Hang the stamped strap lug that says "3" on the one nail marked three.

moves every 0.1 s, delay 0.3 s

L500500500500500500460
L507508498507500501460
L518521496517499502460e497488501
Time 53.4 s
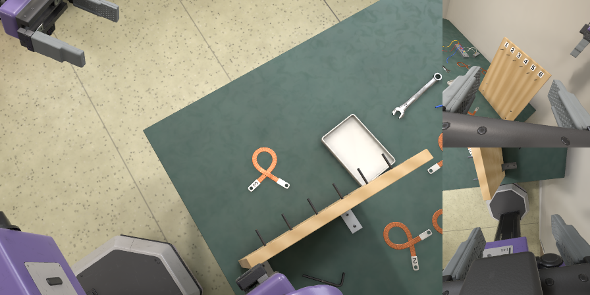C575 R514640234500600500558500418094e494620160 L454649331592507462466468412090e346701326

L531535493529499503474
L539546491538500504500
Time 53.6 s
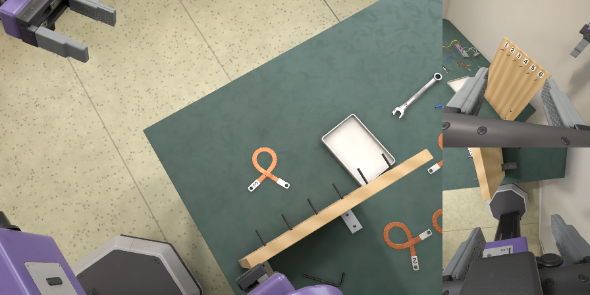C575 R514640234500600500558500418094e494620160 L455650330592509462466471410050e346701326

L543551489543502506500
L544554487544504507500
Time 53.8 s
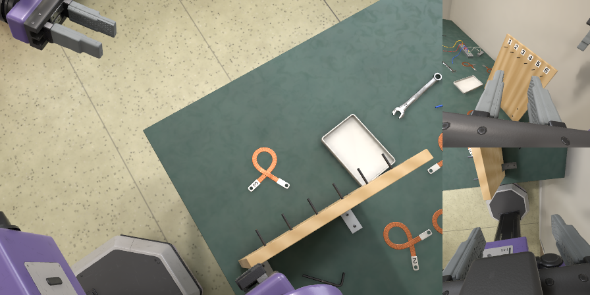C575 R514640234500600500558500418094e494620160 L458654329592514464467482407028e345698327

L543555486545506508500
L541555484544509509500
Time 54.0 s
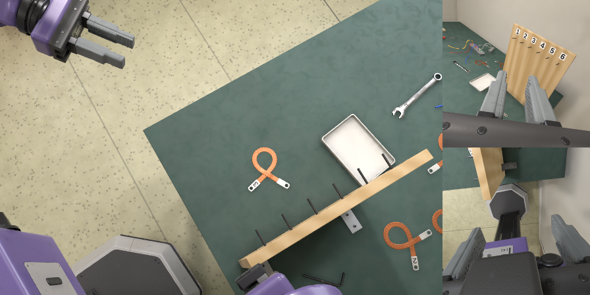C575 R514640234500600500558500418094e494620160 L467665327591528469465510407028e346694328

L540556482544511511500
L539555480543513512500
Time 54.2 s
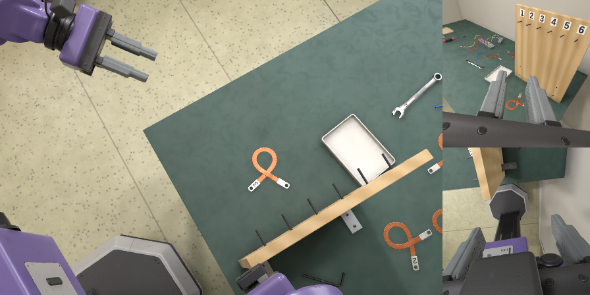C575 R514640234500600500558500418094e494620160 L473672325589536473463527411028e349689331

L538555478542514512500
L536555477540516513500
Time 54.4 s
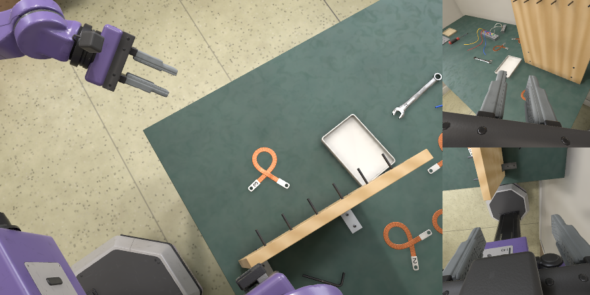C575 R514640234500600500558500418094e494620160 L480682322586547478455546423028e353682334

L534555475539519515500
L532555473538520516500
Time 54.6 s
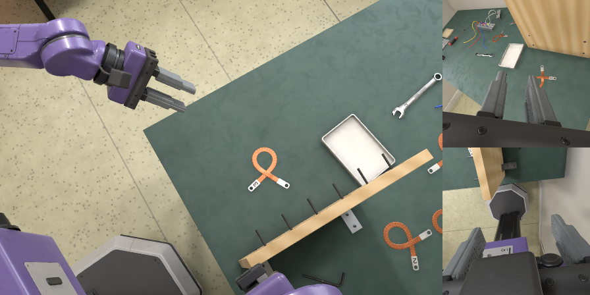C575 R514640234500600500558500418094e494620160 L486691318581557485446560441028e360673336

L530555472536522517500
L529555471535523518500
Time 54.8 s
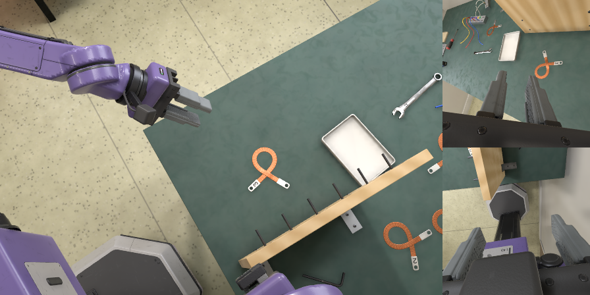C575 R514640234500600500558500418094e494620160 L493703313573568492434567468028e369664338

L528555471533525520500
L527556473531526521500
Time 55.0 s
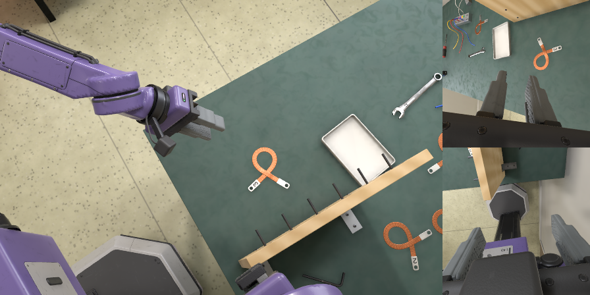C575 R514640234500600500558500418094e494620160 L497710309567574497427566485028e382655338

L526558475529528522500
L524559478527529523500
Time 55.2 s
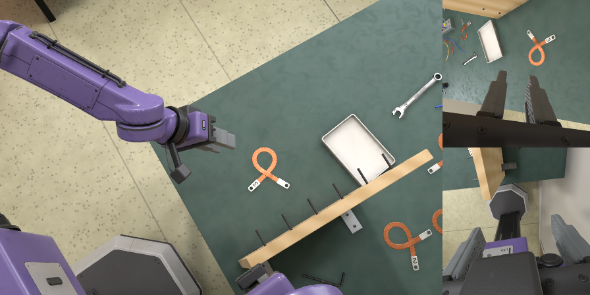C575 R514640234500600500558500418094e494620160 L502719304559581503419559509028e397648334

L522560482525529524500
L519560487522528524500
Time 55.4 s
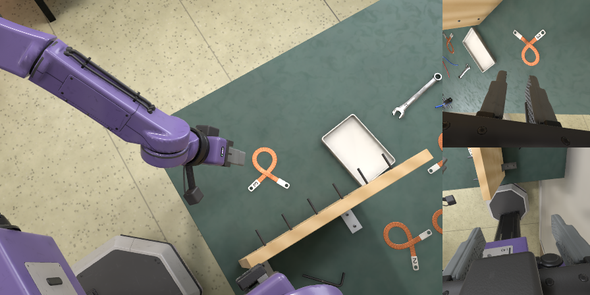C575 R514640234500600500558500418094e494620160 L507732299547588511416540537028e412645329

L515554492517524521500
L511545497511517515500
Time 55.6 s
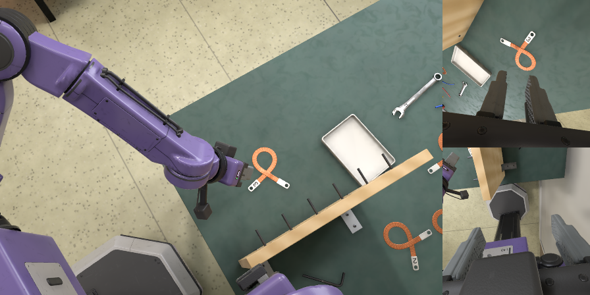C575 R514640234500600500558500418094e494620160 L511742296537591517420522556028e425645322

L506530500506510508500
hold
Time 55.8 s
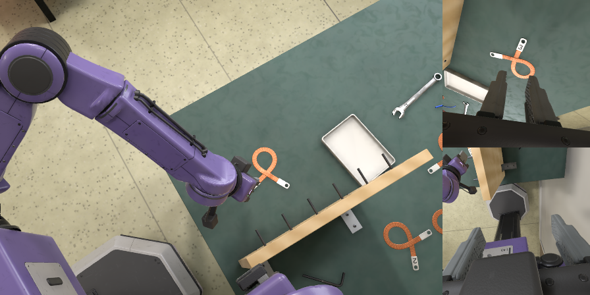C575 R514640234500600500558500418094e494620160 L513749294530593521425509566028e436649315

L500505501
hold
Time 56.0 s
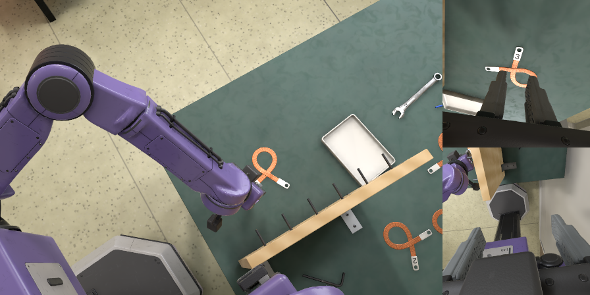C575 R514640234500600500558500418094e494620160 L515756294525594523430501572028e441653313

hold
hold
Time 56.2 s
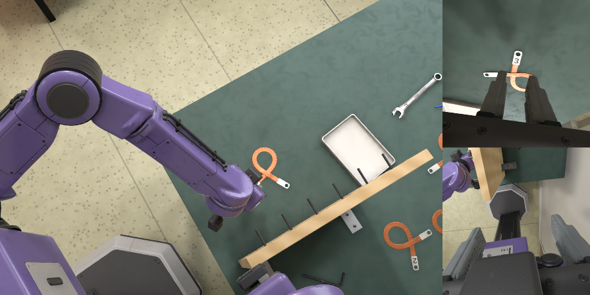C575 R514640234500600500558500418094e494620160 L515757294525594524431500573028e442654312

L504510503
L506521506501500500500
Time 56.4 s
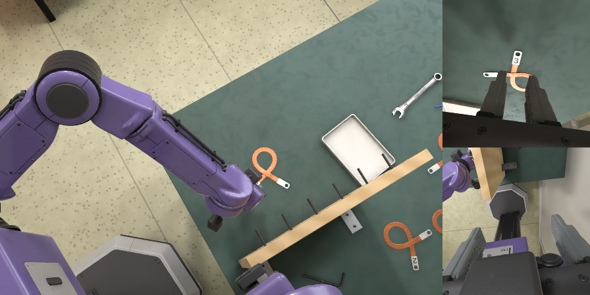C575 R514640234500600500558500418094e494620160 L515757294525594524431500573028e442654312

L508530508
L509531508
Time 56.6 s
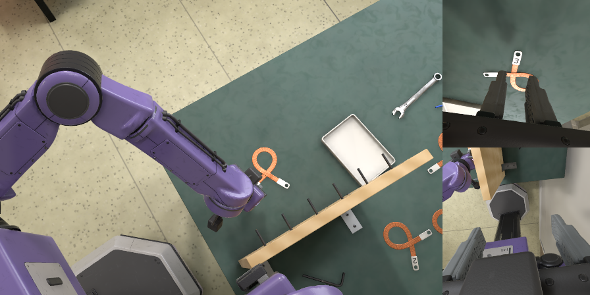C575 R514640234500600500558500418094e494620160 L515759295525594524431500572028e442654312

L508528507
L507524506
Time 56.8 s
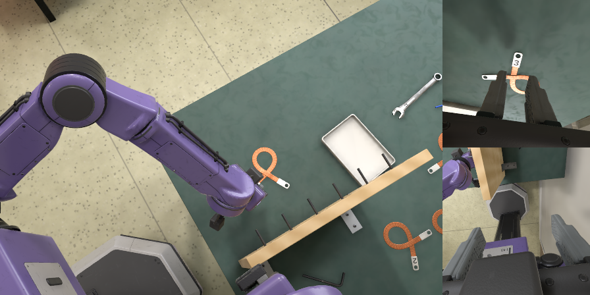C575 R514640234500600500558500418094e494620160 L517764296525594524431500572028e444658312

L505518505
L503513503
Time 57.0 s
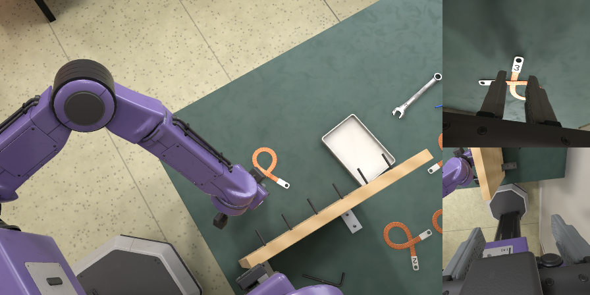C575 R514640234500600500558500418094e494620160 L518769297525594524431499572028e446662311

L502507502
hold
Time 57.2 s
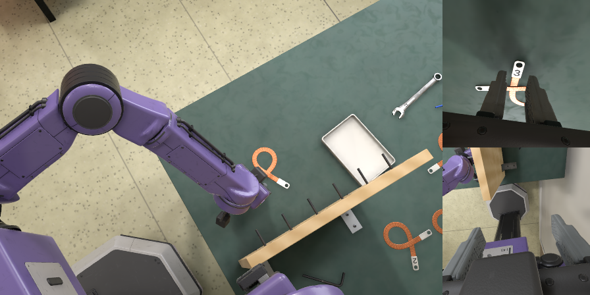C575 R514640234500600500558500418094e494620160 L519772298525594524431500572028e447665311

hold
hold
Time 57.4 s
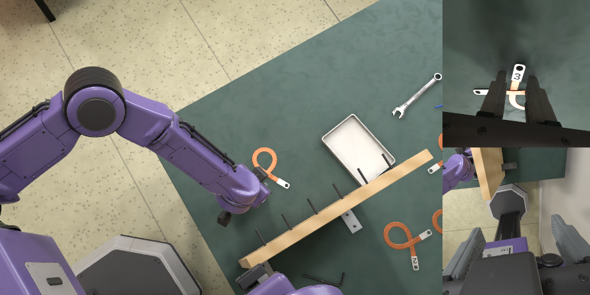C575 R514640234500600500558500418094e494620160 L519773298525594524431500573028e448666311

hold
L500501501500501500472
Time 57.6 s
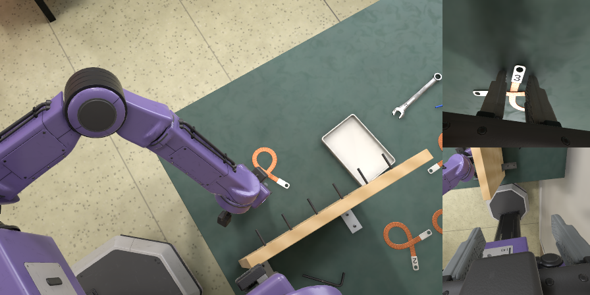C575 R514640234500600500558500418094e494620160 L519773298525594524431500573028e448666311

hold
hold
hold
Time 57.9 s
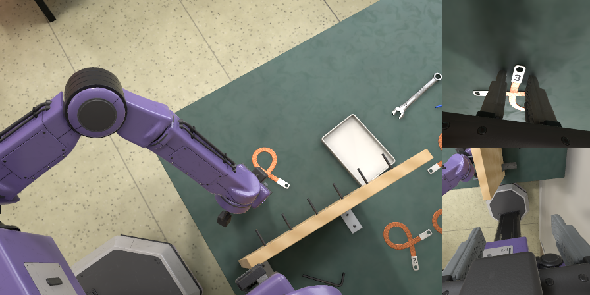C575 R514640234500600500558500418094e494620160 L519773298525594524431500573013e448666311

L500496500
L500488500
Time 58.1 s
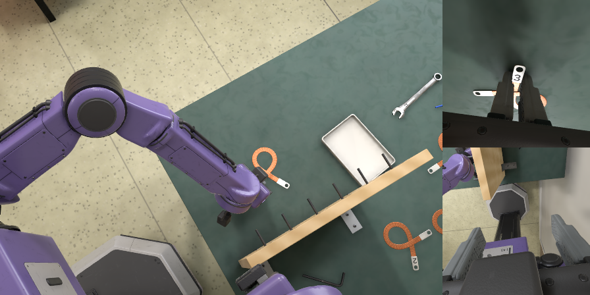C575 R514640234500600500558500418094e494620160 L519773298526594524432500573013e448666311

L501477499497497498500
L501469498490493495500
L502463497483488492500
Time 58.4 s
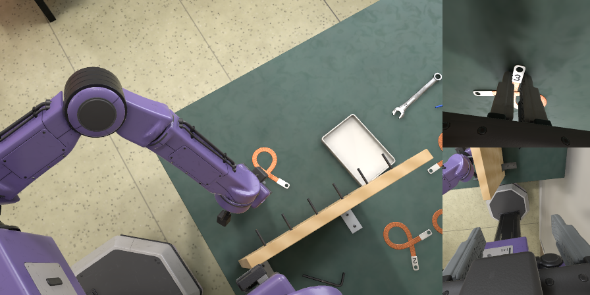C575 R514640234500600500558500418094e494620160 L519773298526594524432500573013e447665311

L502458496477485490500
L502454495473483490500
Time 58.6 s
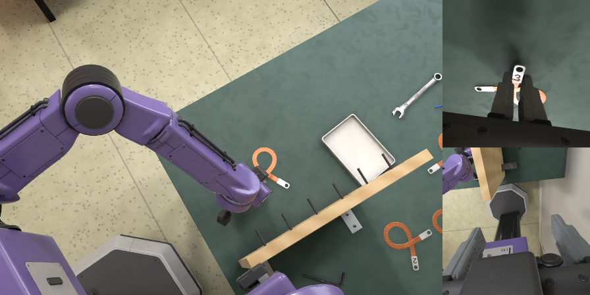C575 R514640234500600500558500418094e494620160 L519769298526594523431502572013e445662313

L502451495471482490500
L502449494470482492500
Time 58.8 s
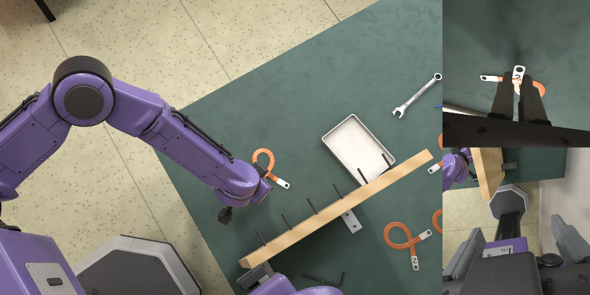C575 R514640234500600500558500418094e494620160 L520762298529594515426512566013e440661319

L503447494469482493500
L503446494468482495500
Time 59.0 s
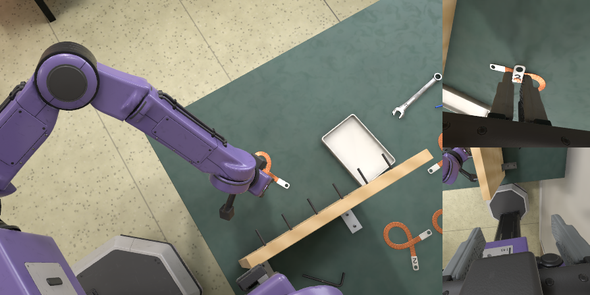C575 R514640234500600500558500418094e494620160 L520755297534594503421526555013e433660325

L502445495467483497500
L502444495466484498500
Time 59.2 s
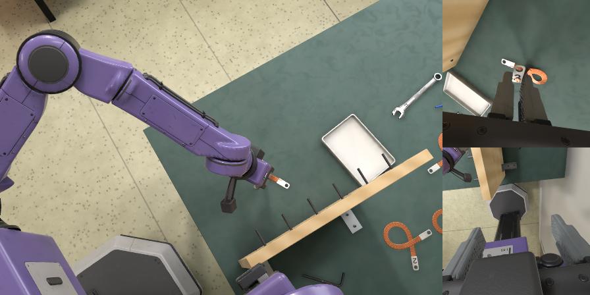C575 R514640234500600500558500418094e494620160 L520746296538592491417538541013e426661330

L502442495466485500500
L503441494466485502500
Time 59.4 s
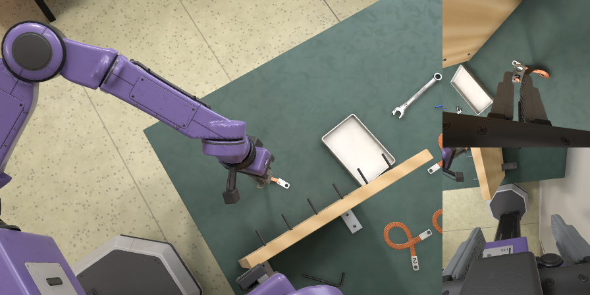C575 R514640234500600500558500418094e494620160 L521737295542588478415546523013e421662333

L504440494466486504500
L504439494465488505500
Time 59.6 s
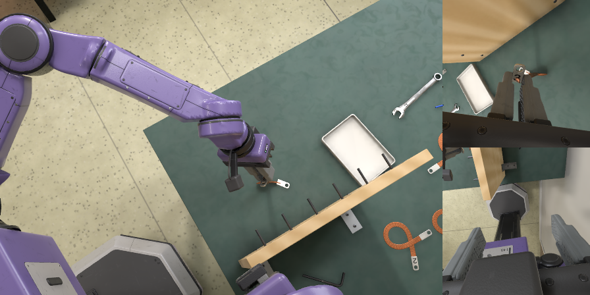C575 R514640234500600500558500418094e494620160 L521727294545583466413550506013e416665336

L505438495465489506500
L505437494465491507500
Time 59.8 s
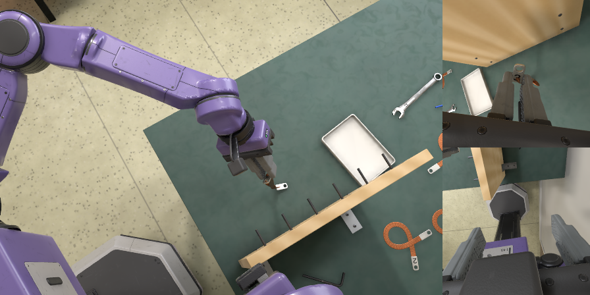C575 R514640234500600500558500418094e494620160 L521717293547576454413547488013e414666337

L505438494466492508500
L504441493469494509500
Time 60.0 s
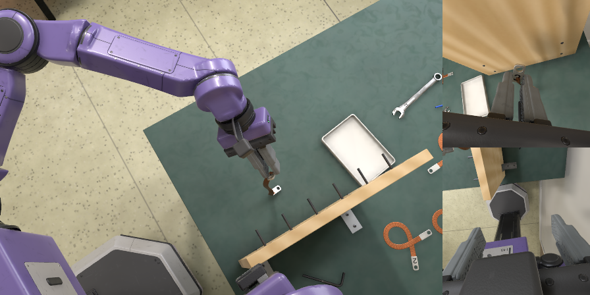C575 R514640234500600500558500418094e494620160 L522704292548565441412538470013e413668338

L504448494473496509500e506497497
L504457494478497507500
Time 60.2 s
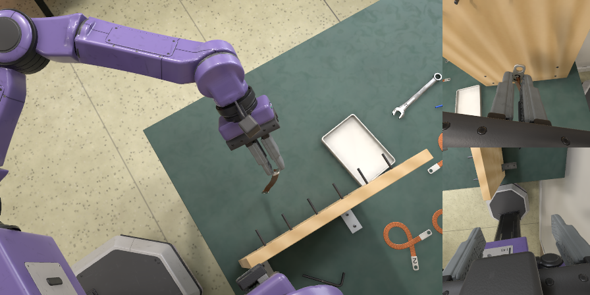C575 R514640234500600500558500418094e494620160 L523693291549554432413526459013e413668338

L503467495483498506500
L502477497489499504500
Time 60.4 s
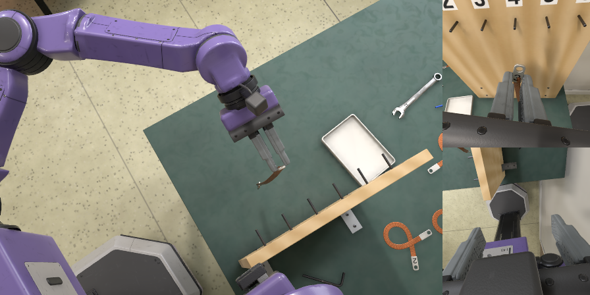C575 R514640234500600500558500418094e494620160 L524686290548547426413516454013e414668338

L501487498
hold
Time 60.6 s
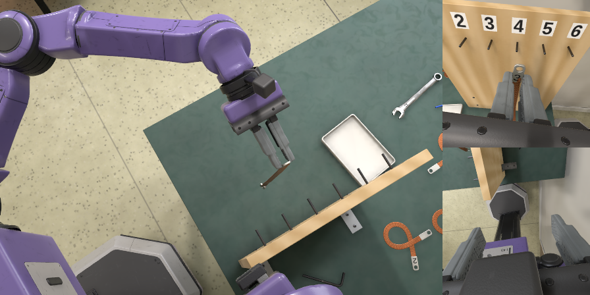C575 R514640234500600500558500418094e494619160 L524678289547539421413504451013e415667337

L500499499499500500500
L500500500
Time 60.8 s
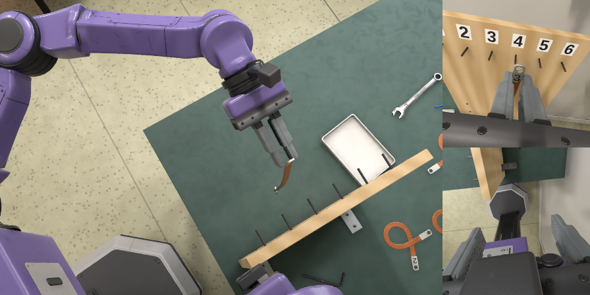C575 R514640234500600500558500418094e494619160 L525675289546536419413500450013e416667337

hold
hold
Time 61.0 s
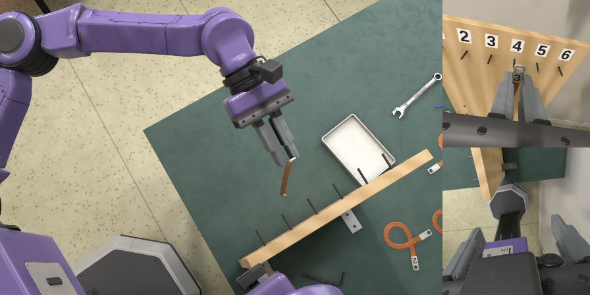C575 R514640234500600500558500418094e494619160 L525674288546536419413500450013e416667337

hold
L508507500
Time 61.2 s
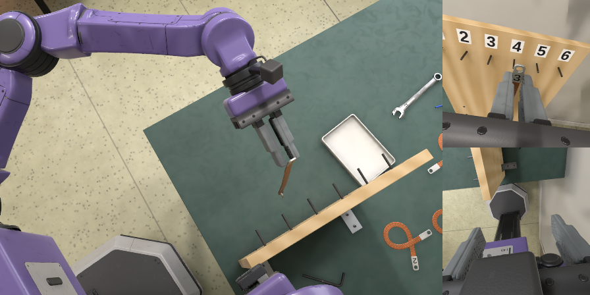C575 R514640234500600500558500418094e494619160 L525674288546535419413500450013e416667337

L516515499
L525523499500499500500
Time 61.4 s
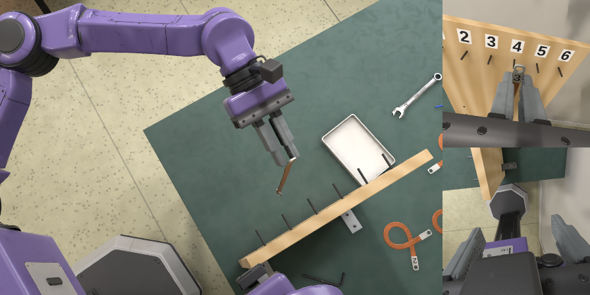C575 R514640234500600500558500418094e494619160 L525674289546535419413500450013e416667337

L530526498
L530525497
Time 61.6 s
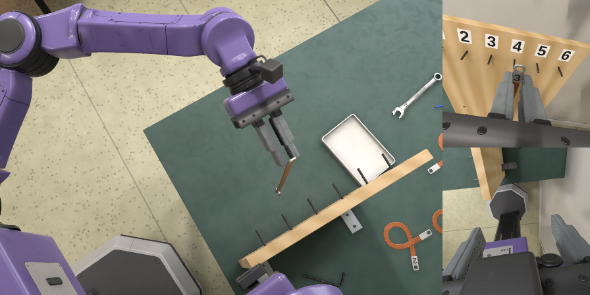C575 R514640234500600500558500418094e494619160 L526675288546535419413500450013e418668336

L528522495
L523518494
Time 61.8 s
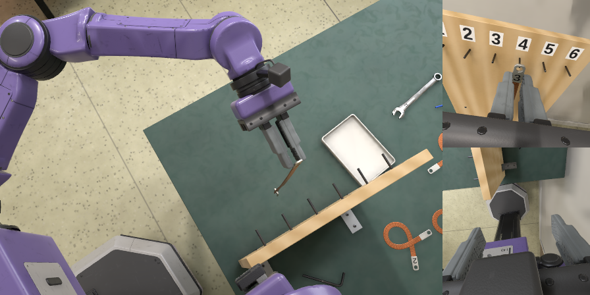C575 R514640234500600500558500418094e494619160 L532681288546535419413499450013e422670335

L519514493
L514510493
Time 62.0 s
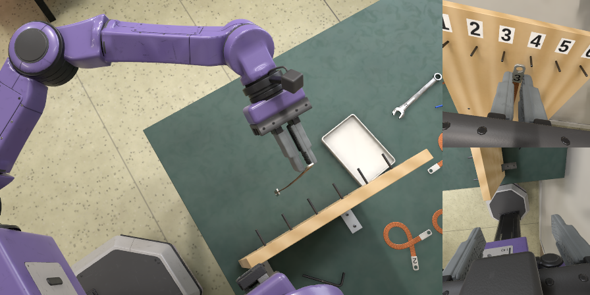C575 R514640234500600500558500418094e494619160 L535684287547535419413499450013e427672332

L510505493
L505502495
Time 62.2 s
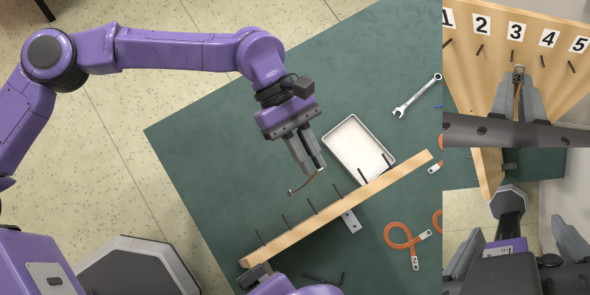C575 R514640234500600500558500418094e494619160 L540687286547535419413499450013e430673330

hold
L500500499
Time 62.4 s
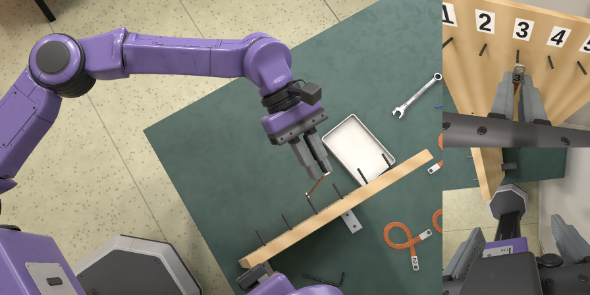C575 R514640234500600500558500418094e494619160 L542689285547535419414500450013e432674329

hold
hold
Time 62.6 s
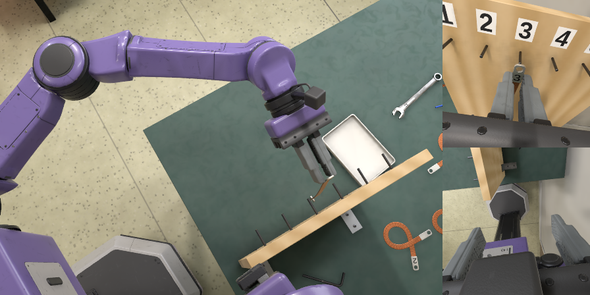C575 R514640234500600500558500418094e494619160 L543689284547535419414500450013e433674329

hold
hold
